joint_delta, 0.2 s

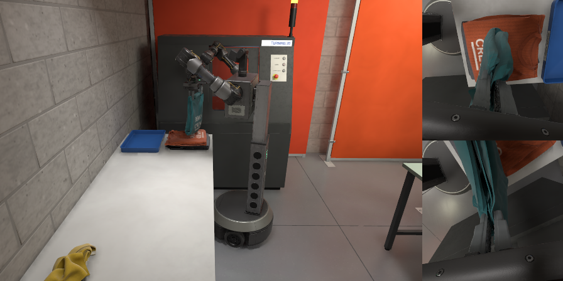R joints 132 17 -104 119 -68 34 -76, 411 -103 397, 0 0 -100, 100 0 0, 7. L joints 131 17 -103 120 -69 34 105, 409 106 396, 0 0 -100, 100 0 0, 8. Torso joints 796. Base. Camera -349 2065 934, 27 -88 -39, -95 -30 1

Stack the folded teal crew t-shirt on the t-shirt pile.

R500501500501500500499499 L500498500499500500502497 B502500520
